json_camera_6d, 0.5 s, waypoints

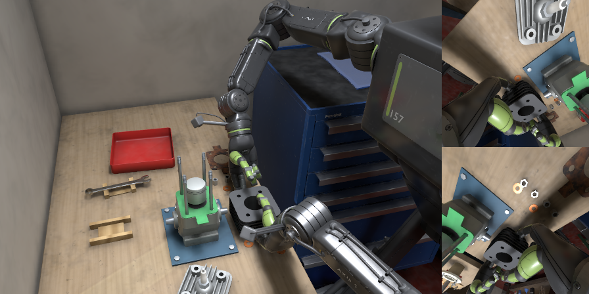R 65 102 963, 27 71 -65, -6 69 72, 91, tips 15 -2 124, 24 106 124, 6 104 125, -10 40 66, -21 39 60. L 90 154 890, -27 -36 89, -6 -92 -39, 87, tips 15 -2 124, 24 -106 124, 6 -103 125, -10 -40 66, -21 -39 60. Base. Camera 706, 0 -82 -57
{"right": {"position": [0.065, 0.102, 0.963], "rotation": [-0.961, 0.159, -0.225, -0.055, 0.688, 0.724], "gripper": 0.091, "thumb": [0.015, -0.002, 0.124], "index": [0.024, 0.106, 0.124], "middle": [0.006, 0.104, 0.125], "ring": [-0.010, 0.040, 0.066], "little": [-0.021, 0.039, 0.060]}, "left": {"position": [0.090, 0.154, 0.890], "rotation": [-0.962, 0.158, -0.222, -0.060, -0.918, -0.393], "gripper": 0.087, "thumb": [0.015, -0.002, 0.124], "index": [0.024, -0.106, 0.124], "middle": [0.006, -0.103, 0.125], "ring": [-0.010, -0.040, 0.066], "little": [-0.021, -0.039, 0.060]}, "base": [0.000, 0.000, 0.000]}

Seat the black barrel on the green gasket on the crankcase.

{"right": {"position": [0.065, 0.101, 0.964], "rotation": [-0.961, 0.159, -0.227, -0.046, 0.715, 0.698], "gripper": 0.079, "thumb": [0.015, 0.011, 0.124], "index": [0.024, 0.106, 0.125], "middle": [0.006, 0.104, 0.125], "ring": [-0.010, 0.040, 0.066], "little": [-0.021, 0.039, 0.060]}, "left": {"position": [0.090, 0.155, 0.888], "rotation": [-0.962, 0.158, -0.222, -0.047, -0.899, -0.435], "gripper": 0.070, "thumb": [0.015, -0.019, 0.124], "index": [0.024, -0.106, 0.125], "middle": [0.006, -0.102, 0.125], "ring": [-0.010, -0.040, 0.067], "little": [-0.021, -0.039, 0.060]}, "base": [0.000, 0.000, 0.000]}
